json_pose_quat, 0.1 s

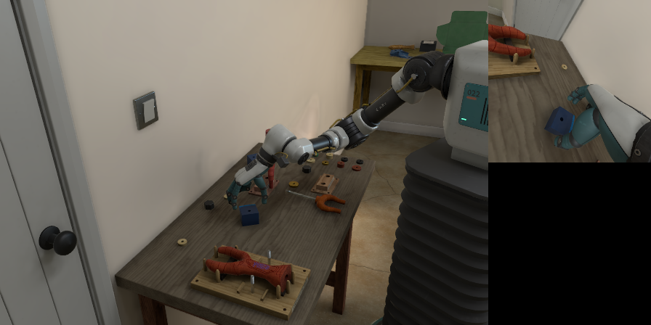R 444 -456 76, 0 0 -100, 90 -45 0, 79, tips 15 0 124, 24 94 126, 6 94 125, -10 40 66, -21 39 60. Base. Camera 1091 422 755, -52 -73 -44, -80 60 -4
{"arm": {"position": [0.444, -0.456, 0.076], "rotation": [0.002, -0.850, -0.526, 0.001], "gripper": 0.079, "thumb": [0.015, 0.000, 0.124], "index": [0.024, 0.094, 0.126], "middle": [0.006, 0.094, 0.125], "ring": [-0.010, 0.040, 0.066], "little": [-0.021, 0.039, 0.060]}, "base": [0.000, 0.000, 0.000]}

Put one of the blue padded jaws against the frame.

{"arm": {"position": [0.445, -0.456, 0.048], "rotation": [0.001, -0.850, -0.527, 0.001], "gripper": 0.072, "thumb": [0.015, 0.004, 0.124], "index": [0.024, 0.090, 0.126], "middle": [0.006, 0.089, 0.125]}}
